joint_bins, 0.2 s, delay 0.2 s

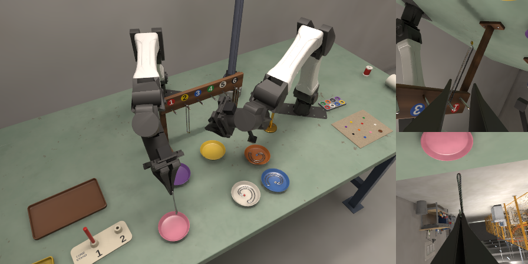R joints 16 37 61 33 73 -17, 610 -101 149, 61 48 -63, -64 77 -4, 1. L joints 30 19 96 31 24 -41, 353 -36 146, -26 -91 -33, 96 -20 -21, 28. Camera 989 41 789, -68 -12 -73, -18 98 0

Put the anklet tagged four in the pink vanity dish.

128 134 120 129 130 126 0 129 130 125 132 128 127 94
